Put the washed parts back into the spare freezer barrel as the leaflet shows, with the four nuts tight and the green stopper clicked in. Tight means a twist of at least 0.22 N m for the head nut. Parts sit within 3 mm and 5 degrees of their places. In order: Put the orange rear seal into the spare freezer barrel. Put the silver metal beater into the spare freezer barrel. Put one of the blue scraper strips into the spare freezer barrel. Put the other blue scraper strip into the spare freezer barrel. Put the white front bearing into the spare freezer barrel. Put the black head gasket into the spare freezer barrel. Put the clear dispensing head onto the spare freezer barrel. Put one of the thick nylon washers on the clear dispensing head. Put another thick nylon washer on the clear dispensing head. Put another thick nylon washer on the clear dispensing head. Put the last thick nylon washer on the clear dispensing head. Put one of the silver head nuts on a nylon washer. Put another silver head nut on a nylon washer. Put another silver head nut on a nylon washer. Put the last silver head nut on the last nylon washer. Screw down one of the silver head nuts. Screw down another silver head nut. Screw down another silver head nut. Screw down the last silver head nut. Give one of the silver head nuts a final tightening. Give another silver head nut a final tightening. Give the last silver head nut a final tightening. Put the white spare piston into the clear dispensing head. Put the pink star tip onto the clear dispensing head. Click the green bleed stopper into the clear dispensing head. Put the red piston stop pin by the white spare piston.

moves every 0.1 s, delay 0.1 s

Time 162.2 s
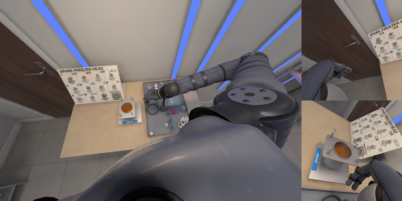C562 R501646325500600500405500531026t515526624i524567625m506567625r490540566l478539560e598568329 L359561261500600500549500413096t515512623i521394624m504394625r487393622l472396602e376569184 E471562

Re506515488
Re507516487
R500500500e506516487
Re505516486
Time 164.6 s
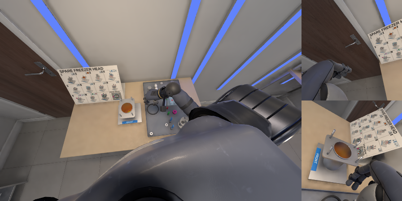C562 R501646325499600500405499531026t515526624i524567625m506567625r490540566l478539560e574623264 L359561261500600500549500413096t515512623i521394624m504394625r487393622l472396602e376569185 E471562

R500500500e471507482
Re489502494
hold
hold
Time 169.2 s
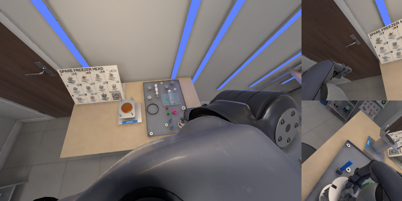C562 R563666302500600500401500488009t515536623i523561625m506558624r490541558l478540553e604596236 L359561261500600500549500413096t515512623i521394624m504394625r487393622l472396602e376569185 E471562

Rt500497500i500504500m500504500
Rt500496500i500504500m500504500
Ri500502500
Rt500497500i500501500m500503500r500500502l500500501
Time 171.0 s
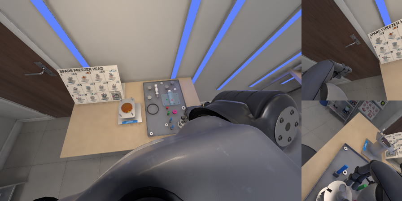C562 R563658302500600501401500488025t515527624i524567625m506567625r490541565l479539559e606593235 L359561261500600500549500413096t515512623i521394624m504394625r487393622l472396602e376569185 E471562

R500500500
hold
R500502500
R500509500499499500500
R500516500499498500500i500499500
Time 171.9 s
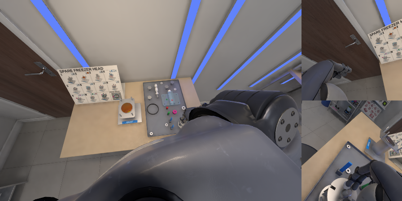C562 R563666302500600499401500486021t515530624i524565625m506566625r490541565l479539559e605595237 L359561261500600500549500413096t515512623i521394624m504394625r487393622l472396602e376569184 E471562

Rt500501500i500499500m500499500r500500501l500500501
Rt500504499i500498500m500498500r500500499l500500499
Rt500507498i500496499m500496499r500500497l501500497
Rt501513496i499493498m500493498r500500497l501500497
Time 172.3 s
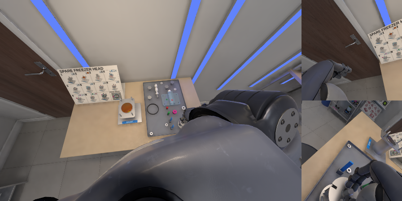C562 R563666302500600500401500486011t516536623i523561624m506562624r490541564l479539558e605595237 L359561261500600500549500413096t515512623i521394624m504394625r487393622l472396602e376569185 E471562

Rr500500497l501501497
Rt501510497i499494499m500496499r500500497l500501498
Rt501510497i499493499l500500498
Ri499493498r500500497l500500498
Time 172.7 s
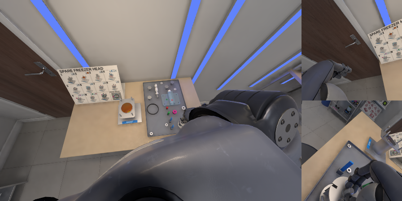C562 R563666302500600500401500486006t516538623i523560625m506559624r490540560l479540555e605595237 L359561261500600500549500413096t515512623i521394624m504394625r487393622l472396602e376569185 E471562

Rt501512496i499492497m499496498r500501497l500501498
Rm499495498l500501498
Rt501509497i499494498m500496499
Rt500503499i500498500m501499500r500499501l500499500
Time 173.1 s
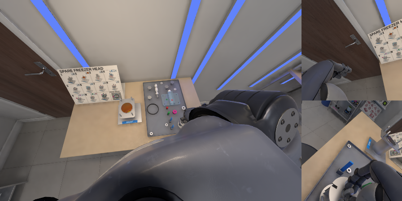C562 R563666302500600499401500486006t516537623i523559625m506558624r491541557l479541552e605595237 L359561261500600500549500413096t515512623i521394624m504394625r487393622l472396602e376569185 E471562

Rt500499500i500501500m501502500l500499501
Rt500498500i500503500m500503500
Rt500497500i500504500m500504500
Rt500496500i500505500m500505500
Rt500493501i500504501m500505501r500500502l501499502
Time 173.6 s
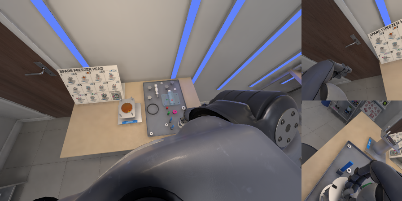C562 R563666302500600500401500486012t515535623i524562625m506561624r491540558l478540553e605595237 L359561261500600500549500413096t515512623i521394624m504394625r487393622l472396602e376569185 E471562

Ri500503500m500504501l501498503
Rt500495501i500502500m500503501r499501505l500499505
Rr499500504l500501503
Rt500498500r500500504l500501503
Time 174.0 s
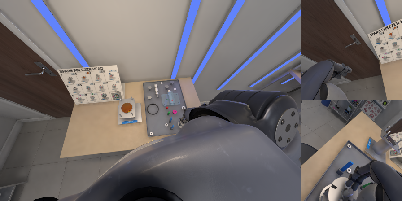C562 R563666302500600500401500486023t515528624i524566625m506566625r490540562l479538557e605595237 L359561261500600500549500413096t515512623i521394624m504394625r487393622l472396602e376569185 E471562

Rr500500502
Ri500501500r500500502
Rl500500501
hold
R500498500
R500490500
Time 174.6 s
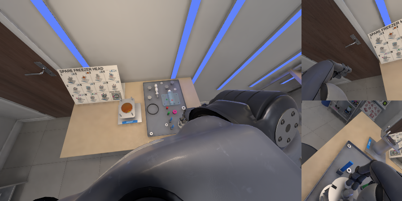C562 R563666302500600499401500486025t515527624i524567625m506567625r490540566l478539559e605595237 L359561261500600500549500413096t515512623i521394624m504394625r487393622l472396602e376569185 E471562

R500482500
R500482500e502496497
R500487500
R499493499
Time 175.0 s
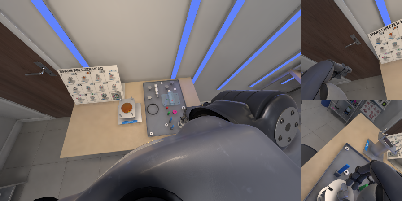C562 R563659302500600500401500486025t515527624i524567625m506567625r490540566l478539560e606593236 L359561261500600500549500413096t515512623i521394624m504394625r487393622l472396602e376569185 E471562

hold
hold
hold
R500509501
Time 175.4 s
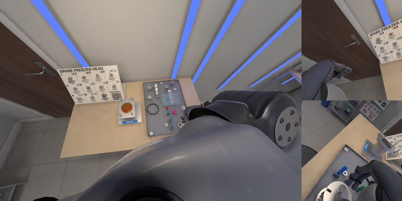C562 R562658302500600500401500486025t515527624i524567625m506567625r490540566l478539560e606593236 L359561261500600500549500413096t515512623i521394624m504394625r487393622l472396602e376569184 E471562

R500518500t500502500i500497500m500498500
R500518500t500503500i500499500m500499500
R500514500t500502500i500498500m500499500
R499508500t500504500m500498500
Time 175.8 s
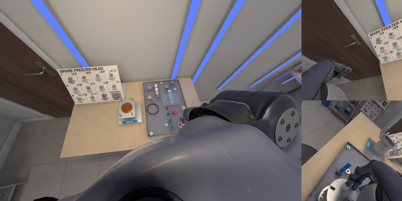C562 R562666302500600499401500486021t515529624i524566625m506565625r490540566l478539560e605595237 L359561261500600500549500413096t515512623i521394624m504394625r487393622l472396602e376569184 E471562

Rt501509498i499496499m500495499r500500498l501500498
Rt500501500i500499500m500499500r500500501l501500500
R501500500t500506498i500497499m500497499r500500498l500500498
Rt500509497i500495499m500496498r500500497l500500497
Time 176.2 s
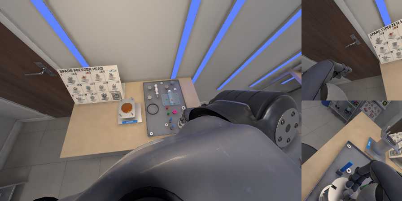C562 R562666302500600500401500486015t516533623i523563625m506563624r490540565l479539559e604596237 L359561261500600500549500413096t515512623i521394624m504394625r487393622l472396602e376569185 E471562

Rt501513496i499493499m499494498r500500497l501500497
Ri499495499r500500497l501501497
Rt501509497i499495498m500497499r500500497l501501498
Rt501509497i499494498m500497499l500500498
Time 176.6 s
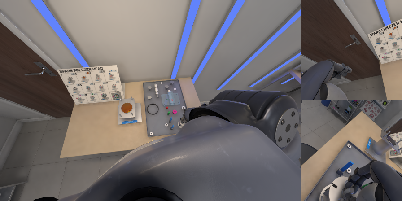C562 R562666302500600499401500486006t516538622i523561624m506558623r490540561l479540555e604596237 L359561261500600500549500413096t515512623i521394624m504394625r487393622l472396602e376569185 E471562

Rt501510497m500497499r500501497l500500498
Rl500500498
Ri499494498m500497499r500501497l500501498
Rt501507498i499495499r500500499
Rt500502499i500498500m500499500l500500501
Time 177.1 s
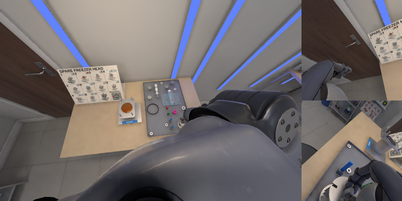C562 R562666302500600500401500486006t516538623i523561625m506558623r490541558l479541552e604596237 L359561261500600500549500413096t515512623i521394624m504394625r487393622l472396602e376569185 E471562

Rt500499500i500501500m500501500r500500502
Rt500498500i500502500m500503500
Rt500497500i500504500m500504500r500500501
Ri500504500m500504500
Ri500501500
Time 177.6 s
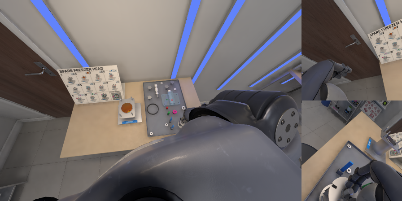C562 R562666302500600500401500486012t515535623i523563625m506561623r490541559l478540553e604596237 L359561261500600500549500413096t515512623i521394624m504394625r487393622l472396602e376569185 E471562

Rt500499500
hold
hold
R500490500
R500481500
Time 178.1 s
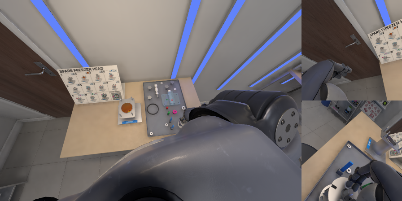C562 R562664302500600499401500486015t515533623i523564625m506563623r490541559l478540553e605595236 L359561261500600500549500413096t515512623i521394624m504394625r487393622l472396602e376569184 E471562

R500481500t500498500i500501500m500501500r500500501l500499501
R500487500t500496501i500502500m500503501r500499503l500499503
R500493499t500495501i500503500r500498503l500499504
Rt500495502i501502501m500503502r500499503
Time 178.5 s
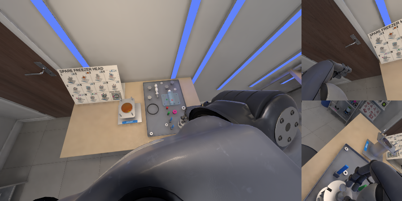C562 R562658302500600500401500486019t515531623i523565625m506565624r490540561l478539555e607593236 L359561261500600500549500413096t515512623i521394624m504394625r487393622l472396602e376569185 E471562

Rt500496501i501502501r500500502l500500503
Rr500500502l501500502
R500502500r500500502
R500509500501501500500
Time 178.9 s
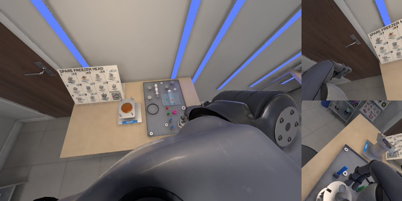C562 R562658302500600499401500486025t515527624i524567626m506567625r490539564l479539559e606593236 L359561261500600500549500413096t515512623i521394624m504394625r487393622l472396602e376569184 E471562

R500516500t500501500i500499500r500501502l500500501
R500517500t500506499i499497499m500497499r500501501l500501500
R500515500t500502500i500498500m500498500l500500501
R500509500t500506499i499497499m500497499l500500499
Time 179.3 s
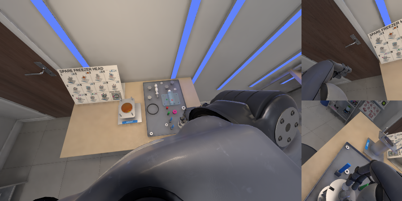C562 R562664302500600500401500487021t515529624i524565625m506566625r491540566l479539559e605595236 L359561261500600500549500413096t515512623i521394624m504394625r487393622l472396602e376569185 E471562

Rt500499500i500501500m500501500l500499500
Ri500500501m501500500
Rt500501501i500498501m500497501
Rt500503500i500496500
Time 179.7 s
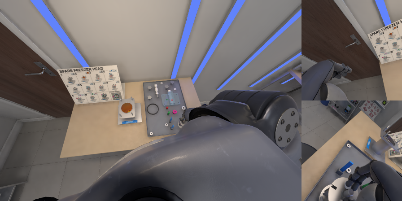C562 R562666302500600500401500487020t515530624i524565626m506565625r491540566l479539559e604595236 L359561261500600500549500413096t515512623i521394624m504394625r487393622l472396602e376569185 E471562

Rt500504500i500493499m500495500
Rt500505500i500494500m500494500
Ri500495500m500495500l500501500
Rt500504500i500495500m500495500
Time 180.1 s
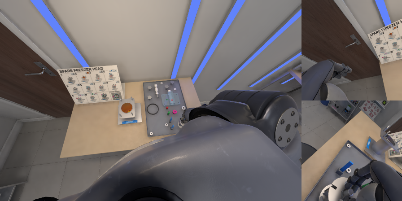C562 R562666302500600500401500487009t515534625i524558626m506558626r491540566l479539559e604595236 L359561261500600500549500413096t515512623i521394624m504394625r487393622l472396602e376569184 E471562

Rt500499500i500499500m500494500
Rt500502499i500498499m500499499
Rt501509497i499496498m500497498l501500499
Rt501516495i499494498m500496497r500500497l501500497
Rt501514496
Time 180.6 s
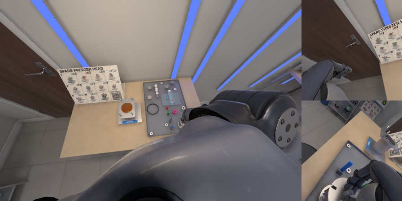C562 R562666302500600500401500487006t515535624i524557625m506556625r491540565l479539558e604595236 L359561261500600500549500413096t515512623i521394624m504394625r487393622l472396602e376569184 E471562

Ri499493498
Rm499494497r500500497l500500498
Rl500500498
Rr499500497l500500498
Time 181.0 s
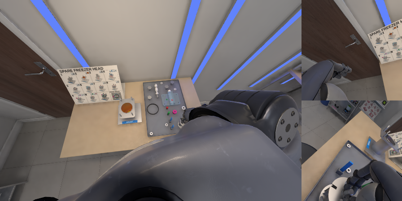C562 R562666302500600500401500487005t515536624i525556626m506555625r491540561l479540555e605595236 L359561261500600500549500413096t515512623i521394624m504394625r487393622l472396602e376569185 E471562

R500499500m500495498r499500497l500501498
R500494500
R500488500i498493497m500496498r500501497l500501498e500498497
R500480500t501513496i497492497m500495498l500501498
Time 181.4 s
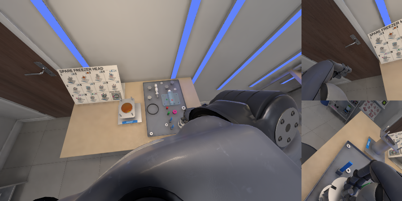C562 R562664302500600500401500487004t515537624i525557626m506555625r490540558l478541553e604595235 L359561261500600500549500413096t515512623i521394624m504394625r487393622l472396602e376569184 E471562

R499472499499499500500t501515495i497491496m500494497
R494463501500494500500t502516494i497490496r500501499l500501499
R487458503500487500500l500501499
R477459505500483500500r500502499
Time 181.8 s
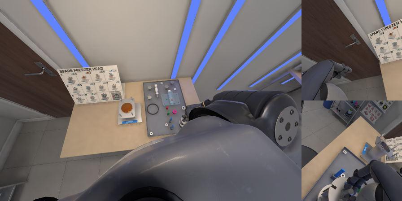C562 R559649303500600501403500478004t516537624i524557626m506555625r490541557l478542551e609591239 L359561261500600500549500413096t515512623i521394624m504394625r487393622l472396602e376569185 E471562

R469462508499482501500
R462466510499482501500
R459470510500482500500e503512562
R456473510500482500500
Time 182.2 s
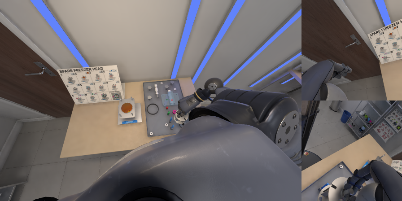C562 R544634306500600500412500452004t516537624i524557626m506555625r490543556l478542551e614594262 L359561261500600500549500413096t515512623i521394624m504394625r487393622l472396602e376569184 E471562

R455476510500482501500
R457480510500483501500e485504573
R460482509500485501500e480499569
R460484509500485501500
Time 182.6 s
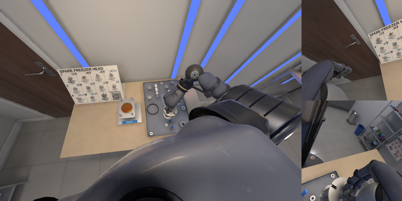C562 R525625310501600501428501431004t516537624i524557626m506555625r490543556l478542551e607595294 L359561261500600500549500413096t515512623i521394624m504394625r487393622l472396602e376569184 E471562

R459486509500485501500
R455486510499484501500
R452486510499483501500e445504549
R450488511500482501500e448490551
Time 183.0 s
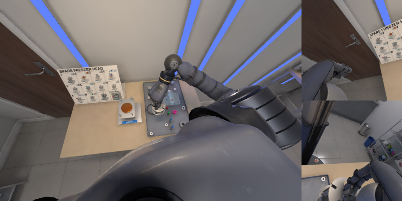C562 R506620314500600500447500415004t516537624i524557626m506555625r490543556l478542551e585600316 L359560261500600500549500413096t515512623i521394624m504394625r487393622l472396602e376569184 E471562

R450490512501482501500e446487545
R450491512500482501500e444485538
R450493511500482501500e445479534
R450497511500483501500e445477528
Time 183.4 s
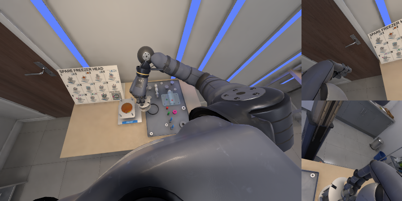C562 R484617319500600500473500404004t516537624i524557626m506555625r490543556l478542551e560593333 L359561261500600500549500413096t515512623i521394624m504394625r487393622l472396602e376569184 E471562

R450501511501483501500e443479520
R452506511501482501500e443481512
R455515510500482501500e446482506
R463524508500484501500t500515494i498489496e454489499
